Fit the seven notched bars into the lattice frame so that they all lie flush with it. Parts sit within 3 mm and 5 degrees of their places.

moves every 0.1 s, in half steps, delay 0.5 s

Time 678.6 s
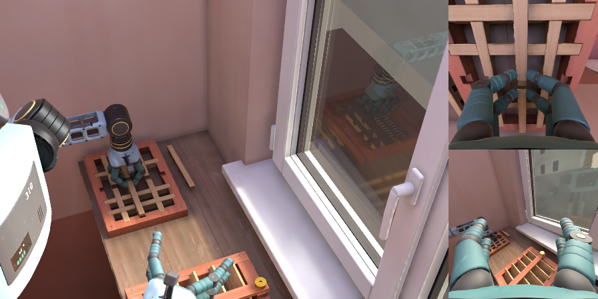C542 R489711418532507594593513467112t519434631i519566631m481566631r481434631e418760352 L438810565502600502406502466009t519510630i519485630m481485631r481511630e366752537

L498508499
hold
hold
L498502499500500500500t499479488i501536476m501536475r501467477
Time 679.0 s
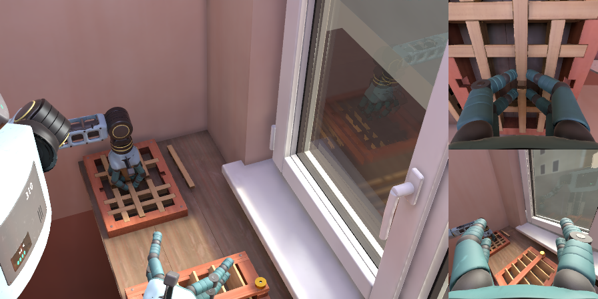C542 R489711418532507594593513467112t519434631i519566631m481566631r481434631e418760352 L438812565502600501406502466009t519510630i519485630m481485631r481511630e366753536

L498498500t500491496i500517493m500517493r500485493
L498496500t500501500i500499500m500499500r500501500
L498494500t500502500i500497500m500497500r500502500
L498492499t500502500i500497500m500497500r500502500
L498488499503500497500
L500472498514500492500e488510470
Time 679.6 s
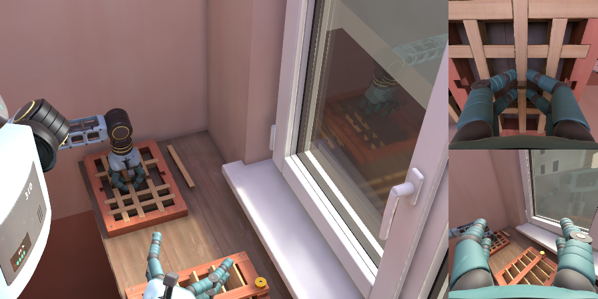C542 R489711418532507594593513467112t519434631i519566631m481566631r481434631e418760352 L438813565502600502406503466009t519510630i519485630m481485630r481511630e366753536

L504458499531500484500t500502500m500501500r500502500e476510446
L525456502554498470500t500503500i500502500r500503500e461500436
L554462509569496455500t500503501i500501500r500503500e466500432
L593472517554498455500t500503501
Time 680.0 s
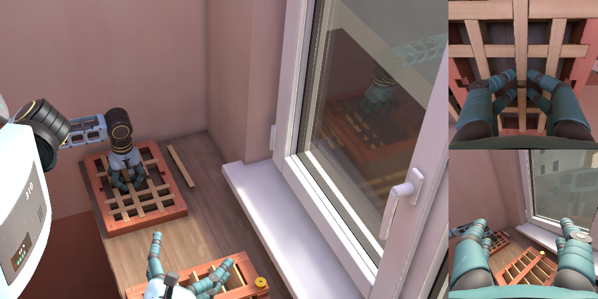C542 R489711418532507594593513467112t519434631i519566631m481566631r481434631e418760352 L438812565502600502406503466015t519513630i519482631m481482631r481514631e366753536

L627482527528500464500m500499500r500502500
L646494537501500479500
L649502542482498494500
L629510537456498522500
